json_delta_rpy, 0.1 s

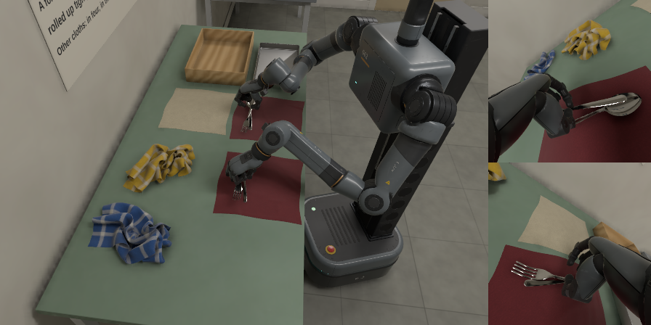R 466 -246 58, 0 0 -100, 73 -68 0, 8, tips 17 29 108, 25 63 109, 6 44 75, -13 40 66. L 572 101 41, 1 0 -100, -100 -2 -1, 0, tips 17 -37 107, 24 -53 109, 6 -45 66, -13 -42 59. Base. Camera 729 864 963, -15 -66 -73, -98 21 1

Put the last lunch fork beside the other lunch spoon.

{"left": {"position": {"x": 0.0, "y": -0.1, "z": -3.3}}}
